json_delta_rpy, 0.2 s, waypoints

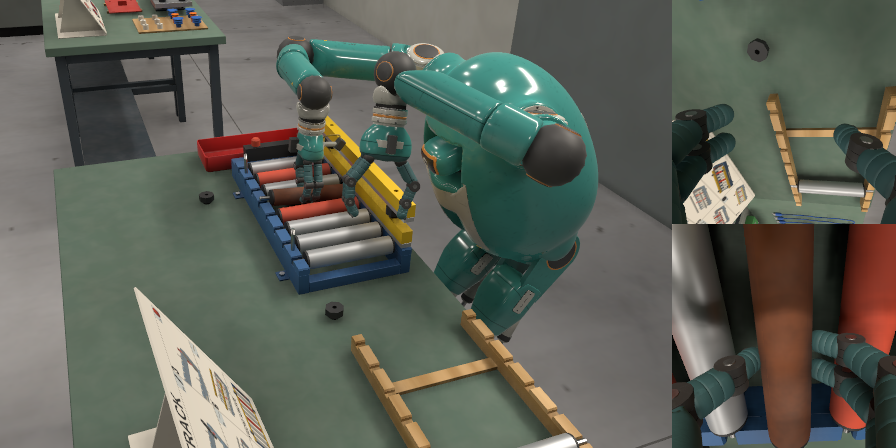R 465 -63 69, 9 1 -100, 1 100 1, 31, tips 0 -23 145, 12 25 146, -12 25 146. L 458 296 216, 20 28 -94, -96 24 -14, 72, tips 0 45 146, 12 -44 147, -12 -44 147. Base. Camera 927 1214 796, -34 -79 -51, -93 37 3

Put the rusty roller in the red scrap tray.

{"right": {"position": {"x": 22.3, "y": 1.8, "z": 20.0}, "rotation": {"roll": 0.0, "pitch": -0.7, "yaw": 0.0}, "grip": 0.13, "thumb": {"thumb_x": 0.0, "thumb_y": 29.5, "thumb_z": -14.2}, "index": {"index_x": 0.0, "index_y": -22.5, "index_z": -7.7}, "middle": {"middle_x": 0.0, "middle_y": -24.0, "middle_z": -8.3}}, "left": {"position": {"x": -0.5, "y": 0.0, "z": 0.0}, "grip": 1.00, "thumb": {"thumb_x": 0.0, "thumb_y": 27.9, "thumb_z": 0.2}, "index": {"index_x": 0.0, "index_y": -28.9, "index_z": -0.2}, "middle": {"middle_x": 0.0, "middle_y": -28.7, "middle_z": -0.2}}, "base": {"forward": 0.3, "left": -0.6, "turn_left": 0.0}}
